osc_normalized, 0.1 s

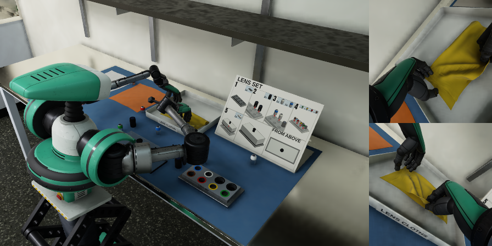R 596 -32 31, 23 5 -97, 97 10 24, 0, tips 15 41 125, 22 53 126, 4 51 125, -13 49 122, -28 50 109. L 670 100 25, -17 -5 -98, -92 37 14, 40, tips 15 -19 124, 21 -74 126, 4 -75 125, -13 -75 122, -28 -77 109. Base. Camera -395 -943 906, 62 56 -55, 67 -75 0

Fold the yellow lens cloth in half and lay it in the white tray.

[-0.008, 0.000, -0.003, -0.003, 0.030, 0.000, 0.93, 0.000, -0.014, 0.002, -0.001, 0.014, 0.000, -0.001, 0.009, 0.002, 0.000, 0.010, 0.000, 0.000, 0.011, -0.001, 0.000, 0.000, 0.000, 0.000, 0.000, 0.000, 0.13, 0.000, 0.000, 0.000, 0.000, 0.000, 0.000, 0.000, 0.000, 0.000, 0.000, 0.000, 0.000, 0.000, 0.000, 0.000, 0.000, 0.000, 0.000]
